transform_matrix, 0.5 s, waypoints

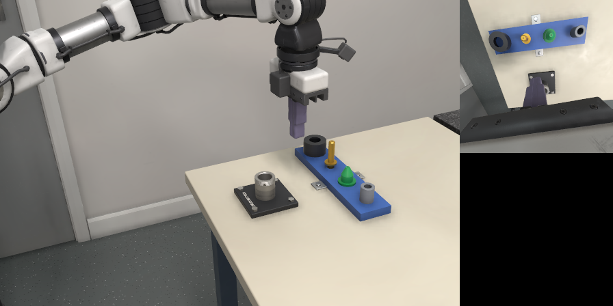R 729 -275 122, 0 1 -100, 0 -100 -1, 0. Base. Camera 282 -966 541, 36 79 -49, 90 -44 -5
matrix: 1.000 0.000 0.005 0.729 0.000 -1.000 0.007 -0.275 0.005 -0.007 -1.000 0.122; gripper: 0.000
base: 0.000 0.000 0.000

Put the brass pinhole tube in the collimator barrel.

matrix: 1.000 0.000 0.000 0.758 0.000 -1.000 -0.001 -0.273 0.000 0.001 -1.000 0.122; gripper: 0.040
